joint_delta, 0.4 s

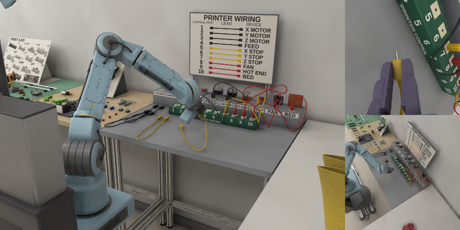R joints -26 40 -67 116 85 62 -11, 600 -148 915, 70 6 -71, 69 -28 66, 11. Torso joints 399. Base. Camera -642 -770 1419, 80 49 -34, 52 -86 -1

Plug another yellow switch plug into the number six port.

R505473507478452458080489 B500500500
